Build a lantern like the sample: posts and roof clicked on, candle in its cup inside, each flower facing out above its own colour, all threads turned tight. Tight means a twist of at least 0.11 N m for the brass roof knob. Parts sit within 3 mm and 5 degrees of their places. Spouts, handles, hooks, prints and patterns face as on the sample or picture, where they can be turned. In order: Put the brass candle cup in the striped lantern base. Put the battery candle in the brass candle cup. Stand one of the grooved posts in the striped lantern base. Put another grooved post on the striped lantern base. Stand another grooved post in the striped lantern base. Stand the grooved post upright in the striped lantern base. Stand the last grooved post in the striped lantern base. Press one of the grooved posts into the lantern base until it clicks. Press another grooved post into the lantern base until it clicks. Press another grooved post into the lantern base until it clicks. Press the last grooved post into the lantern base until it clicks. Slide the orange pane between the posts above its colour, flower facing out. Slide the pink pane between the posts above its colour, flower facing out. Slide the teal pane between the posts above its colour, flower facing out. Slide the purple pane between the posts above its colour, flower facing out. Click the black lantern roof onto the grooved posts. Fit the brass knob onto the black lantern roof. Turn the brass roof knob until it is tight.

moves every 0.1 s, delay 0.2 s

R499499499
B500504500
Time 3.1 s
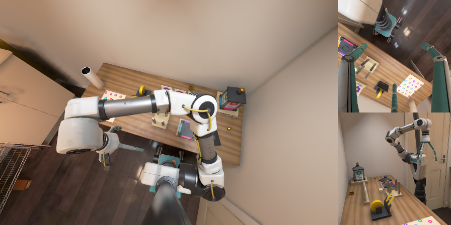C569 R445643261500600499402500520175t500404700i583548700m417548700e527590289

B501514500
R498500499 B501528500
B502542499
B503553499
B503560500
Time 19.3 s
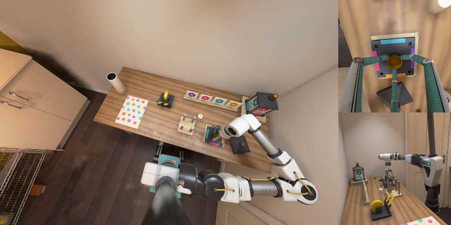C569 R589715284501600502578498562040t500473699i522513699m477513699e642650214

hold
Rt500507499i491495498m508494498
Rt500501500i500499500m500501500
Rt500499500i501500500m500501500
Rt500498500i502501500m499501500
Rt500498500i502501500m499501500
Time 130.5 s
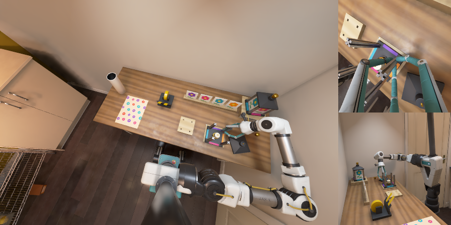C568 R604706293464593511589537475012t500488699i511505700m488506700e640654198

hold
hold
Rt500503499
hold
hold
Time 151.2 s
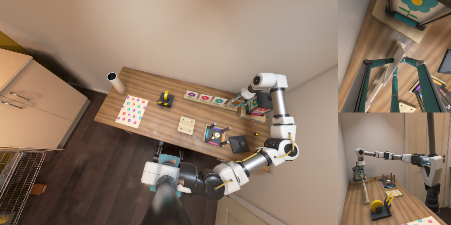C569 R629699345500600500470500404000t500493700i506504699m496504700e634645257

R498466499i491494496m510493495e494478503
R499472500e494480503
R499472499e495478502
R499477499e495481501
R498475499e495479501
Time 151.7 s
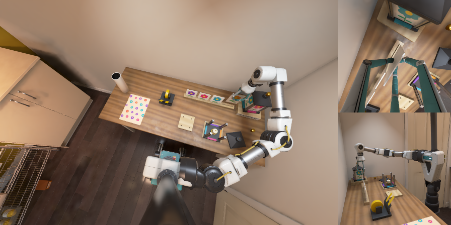C569 R631698354500600500470500404000t500492700i506504699m496504699e634647267

R498473499e495477502
R499471499e495475502
R499472499e495475502
R499477500e495477502
R498484500499500500500
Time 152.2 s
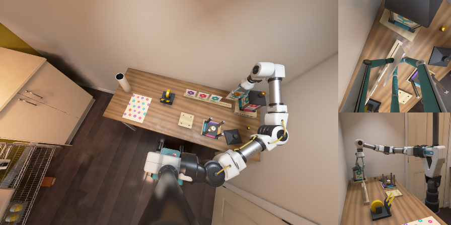C569 R633699362500600500470500404000t500492700i506504699m496504699e634649275

hold
hold
hold
hold
hold
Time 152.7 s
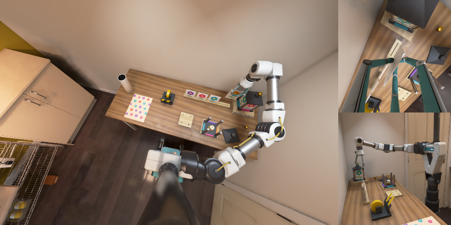C569 R633701365500600499470499404000t500492700i506504699m496504699e634650278

hold
R495491489500494500500
R490485478500487501500m509491495
R483483462499477501500
R478485450499468502500
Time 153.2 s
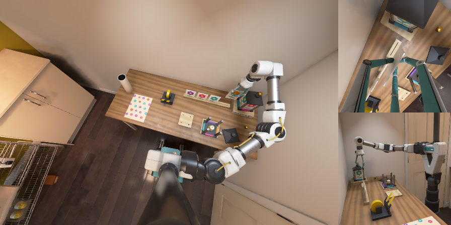C569 R632699362500600499476499403000t500492700i506504699m496504699e635649276

R475489443498461503500
R474492440498456503500
R474494439498453504500
R474496440498451504500
R474497440498451505500
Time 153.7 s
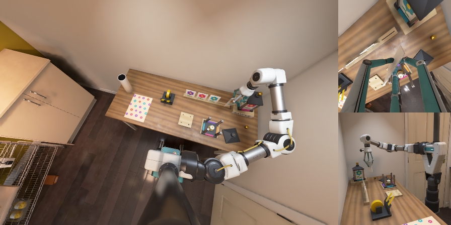C569 R622694341498600497529498404000t500492700i506504699m496504699e641650260

R473497440499452505500
R473498439499454505500
R473500440499457505500
R475504445499463505500
R479508453499471504500
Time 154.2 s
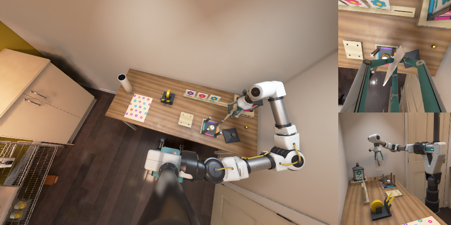C568 R611694316495600494582501443000t500492700i506504699m496504699e645651242

R485513468499481503500
R491516482
R495513493
R498507498500499501500
hold
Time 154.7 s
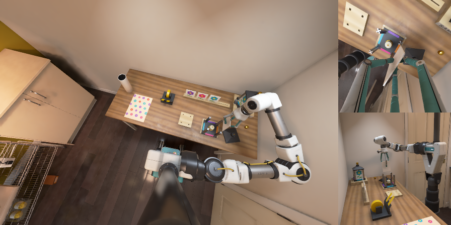C568 R606699304493599492595504468000t500492700i506504699m496504699e645651232

hold
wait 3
R498499499
R498501499500499499500
R498503499501499499500
R498505499
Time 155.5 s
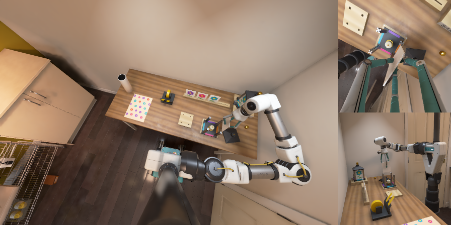C568 R606700304493599492595505468000t500492700i506504699m496504699e645651231

R498505499501499500500
R499505499
R499505499
R499504501
R499503502
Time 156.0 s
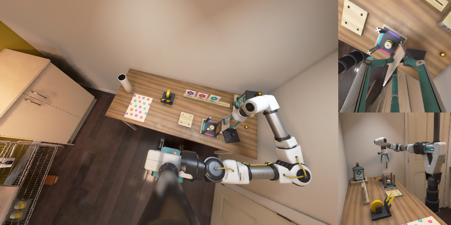C568 R606703304493600493595504470000t500492700i506504699m496504699e645651230

R499502502
R499503501501500500500
R498503499502500499500
R498504497503500499500
R497504495504500498500
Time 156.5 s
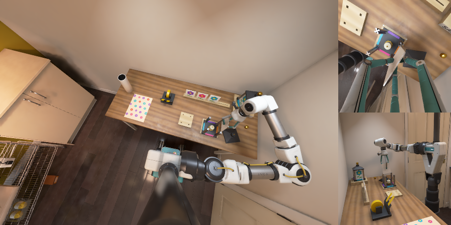C568 R606705304493600493595505470000t500492700i506504699m496504699e645652230

R497504495505500499500
R497504494505500499500
R497504495504500499500
R498503496503500499500
hold
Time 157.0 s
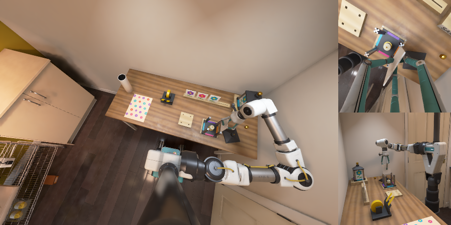C568 R605707303495600499595505470000t500492700i506504699m496504699e645651224

hold
hold
R498507498
R498517498
R498531498
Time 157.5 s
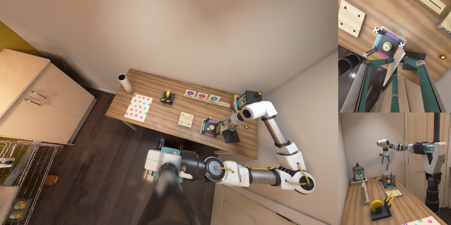C568 R605708303496600501595504470000t500492700i506504699m496504699e645650223

R499540499
R499545500
R499544499
R499537499m510493495
R499530499
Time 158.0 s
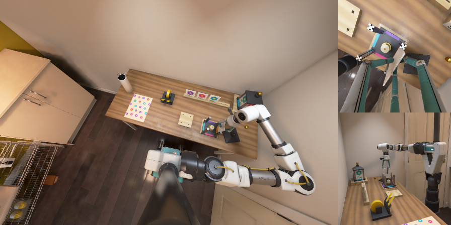C568 R605722303496600501595504470000t500492700i506504699m496504699e644651221

R499520499
R498512499
R498506499
hold
hold
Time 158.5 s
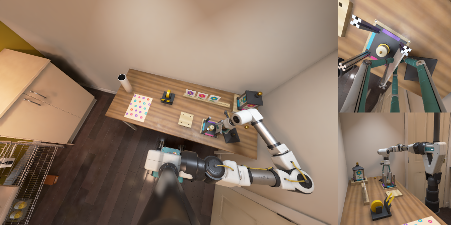C568 R605733303496600501595504470000t500493700i506504699m497504699e644652221

hold
R499499500t500505498i496497498m505496498
R499496500t500500501i500500501m500500501
R499485500t500499500i501500500m499500500
R499471500t500498500i501501500m499501500
R498453499t500498499i502501499m498501499
R498441500500501500500t500498499i503501499m498501499
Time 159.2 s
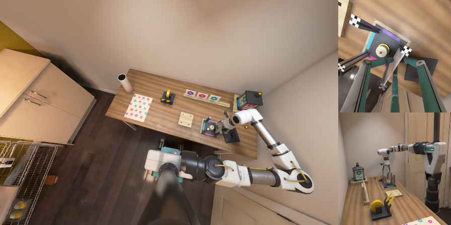C568 R605731303496600501595505470003t500491700i507505700m495505700e644652221

R496438505500503500500t500493500i508504500m491504500
R494444513500506500500t500490500i510505501m488505500
R487461531499514500500e503502542
R481479547499522500500e501506558
R477493560499530499500e497506570
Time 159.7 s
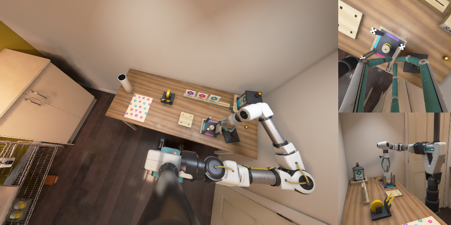C568 R605709306495600502594505466023t500482700i516509699m485509699e645651228

R476500564499535499500
R475501565499540499500
R475501564499542499500
R475502564499544499500
R475502564499545499500
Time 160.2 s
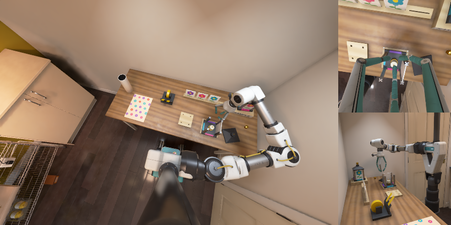C568 R596708330496600501569503428029t500479700i518511700m482511699e642655258

R475502565500545499500
R475502565500544499500
R475503565500541498500e466498557
R475504564500538498500e464496553
R475507562500534498500
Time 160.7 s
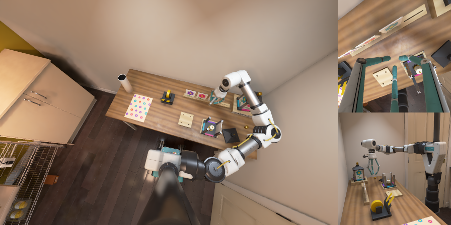C569 R587709357498600500513500401029t500479700i518511700m482511699e630656285

R478512557500529498500
R484529539500519499500
R491546521501510499500
R497556506
R499554500
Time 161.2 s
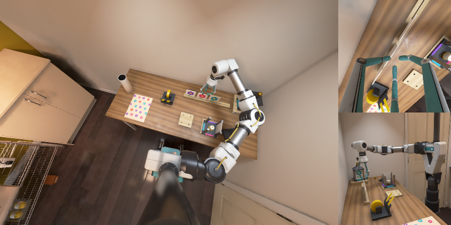C569 R580715379500600499472499404029t500479700i518511700m482511699e618658301

R499545498
R499534498
R499520499
hold
hold
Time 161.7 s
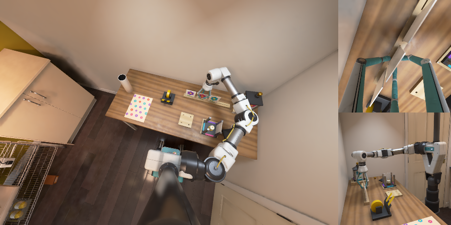C569 R580735380500600500470500404029t500479700i518511700m482511699e617666299

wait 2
Rt500503500i498498500m502498500
Rt500505500i496497500m504497500
Rt500505500i496497500
Rt500505500i495498500m504498500
Rt500505500i495498500m504498500
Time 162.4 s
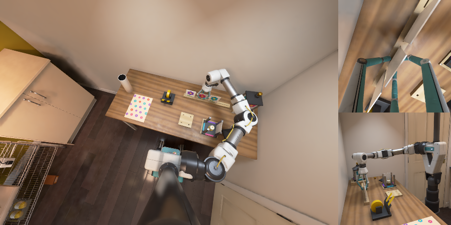C569 R580737380500600500471500404022t500483700i515509700m485509699e617666300

Rt500505500i495498500m504498500
Rt500505500i496497500m504498500
Rt500505500i496497500m504498500
Rt500505500i496497500m504498500
Rt500500499i495497500m504497500
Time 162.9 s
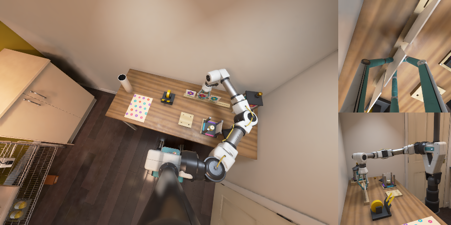C569 R580737380500600500471500404008t500491700i509505700m490506699e617666300

Rt500499500i499499500m504497500
Ri500499499m505497499
Rt500503499i497497498m502499499
Rt500508497i491494496m506496497
R499497499t500511496i487492495m508494496
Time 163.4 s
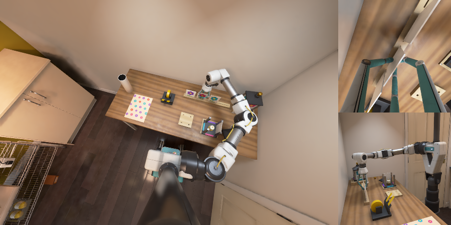C569 R580737380500600500471500404003t500490700i507504700m495504700e617666300

R499486499t500509497i489493496
R499472496m509494496
R500458486
R502452474500500501500
R505453459
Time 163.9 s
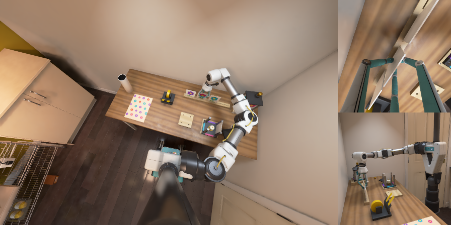C569 R580732380500600500471500404000t500491699i504503699m495503699e618663299

R507457450500500502500
R508462443500500502500
R508466440500500502500i491492496
R508469438500500502500
R508472437
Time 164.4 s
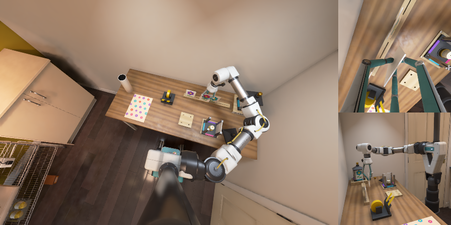C569 R582714363498600501471501404000t500491699i504503699m495503699e630658285

R508474436500500502500
R508475436499500502500
R508476436500500502500
R508477435499500502500
R508478435499500502500
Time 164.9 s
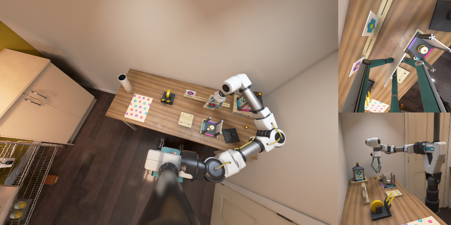C569 R585703337496600502470501404000t500491699i504503700m495503699e640655265

R508480434499500502500
R508484434500500502500
R508488435
R507497440i491491495
R506506449499500501500
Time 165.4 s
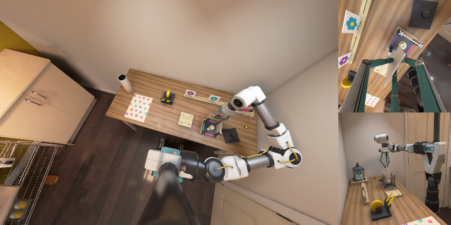C569 R589696311493600503470501405000t500491699i504503700m495503699e645651240

R504515466
R501518481
R499514492
hold
hold
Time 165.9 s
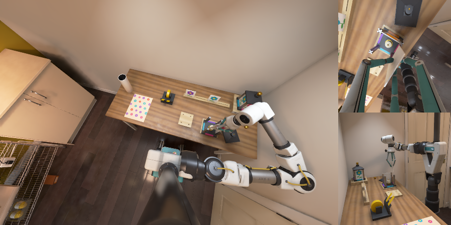C568 R591700295492600503470500405000t500491699i504502699m495503699e644649222

hold
hold
R498499500500501500500
R497501500500502499500
R497503500500503499500
R497505500i492491496
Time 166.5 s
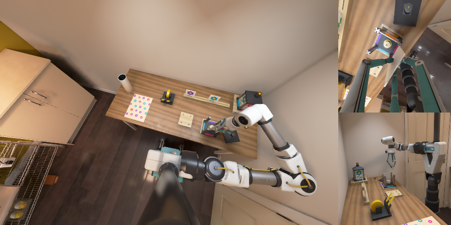C568 R591701294492600502470500405000t500491699i504502699m495503699e645649222

R498505500
R498505499
R500504499
R502504498
R499498499
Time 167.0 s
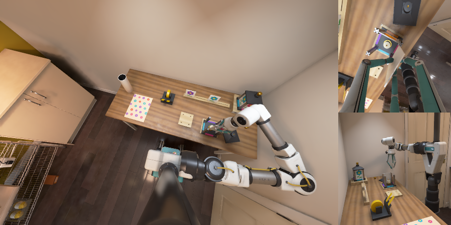C568 R590703295493600502468500405000t500491699i504502699m495503699e645650222

hold
R498497500
hold
Rt499508497i493490496
hold
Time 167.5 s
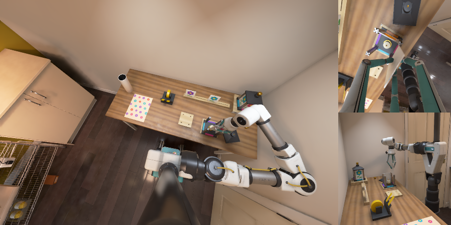C568 R590703294493600502468500405000t500491699i504502699m495503699e645650222

R498497500
R498496499
R499493499
R499490499
R499490499
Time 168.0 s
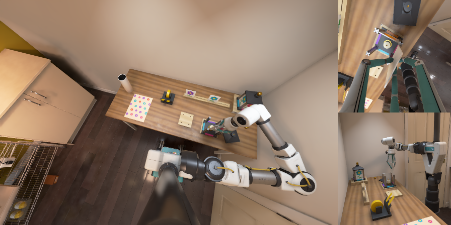C568 R590703295493600502468500405000t500490699i505501699m496503699e645650222

hold
hold
hold
hold
R498500499500501500500
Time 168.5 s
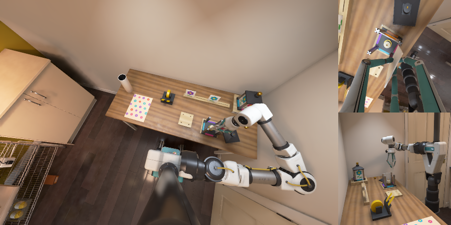C568 R590700294493600502468500405000t500490699i505501699m496503699e645650223

R498502499500503500500
R498504498500505500500
R498505498500506500500
R498506498
R498506499
R498506499
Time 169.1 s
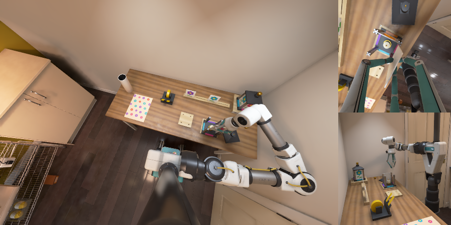C568 R590702294493600503462500407000t500490699i505501699m496503699e645649222

R499505499
R501503498
R502502498
R501502498
R499503499500500499500
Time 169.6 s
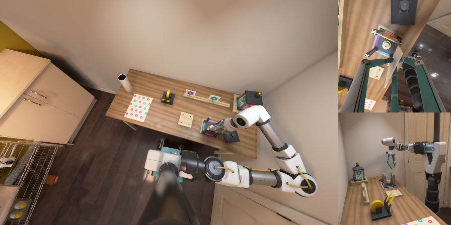C568 R591705294493600503462500408000t500490699i505501699m496503699e644649220

R497504500499500497500
R496504501499500496500
R494504501499500495500
R494504501499500495500
R493504501499500495500
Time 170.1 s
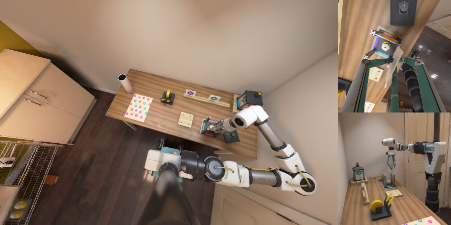C568 R590707294496600502462500408000t500490699i505501699m496503699e645650223

R494503501
hold
R497500499500500499500
hold
R498499499
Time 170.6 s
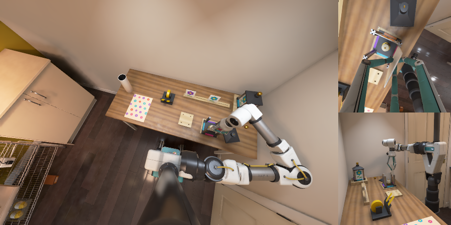C568 R589708294500600501462501408000t500490699i505501699m496503699e645651228

hold
hold
R499506499
R499515499
R498528499
R498539499
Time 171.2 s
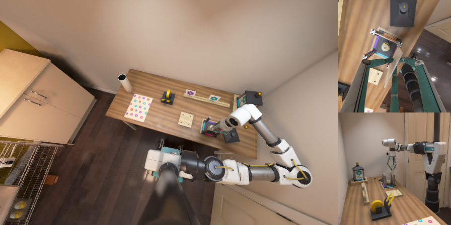C568 R589709294501600501462501408000t500490699i505501699m496503699e645652228

R498545499
R499545499
R499539499500500500500
R499531499
R498522499
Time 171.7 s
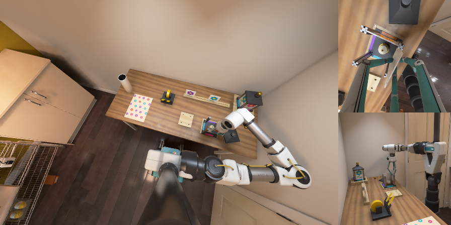C568 R589726294501600500462500408000t500490699i505501699m496503699e645654226

R498514499
R498507499
hold
hold
hold
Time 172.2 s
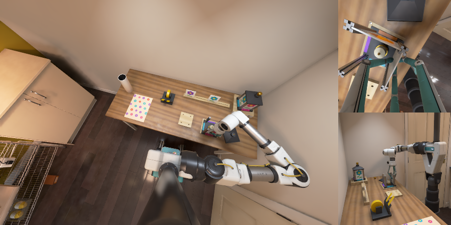C568 R589734294501600500462500408000t500490699i505501699m496503699e645655227

Rt499505499i496495498m505497498
Rt500501500i499499500m501499500
Rt500499500i501500500m499500500
R499499500t500499500i501501500m499501500
Rt500498500i502501500m498501500
Rt500498500i502501500m498501500
Rt500493500i509505500m491505500
Rt500490500i511507500m488506500
Rt500493499
hold
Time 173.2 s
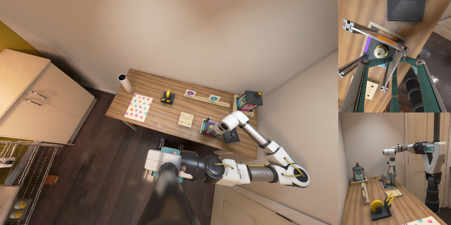C568 R589734294501600500462500408014t500484700i511505700m490506699e645655227

hold
hold
R498493499
R498481499
R499465499
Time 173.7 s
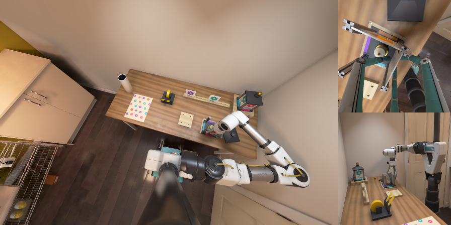C568 R589734294501600500462500408029t500479699i518510700m482510699e645655227

R499450499
R499441501
R500439507
R502448519
R505466537499499500500e500503537
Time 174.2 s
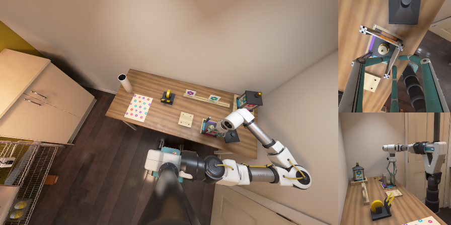C568 R589717295501600501462501408029t500479699i518510700m482510699e645652228

R509484553499498500500e498506546
R511495563
R512499567500498499500
R512500567501497499500
R512501567501497499500
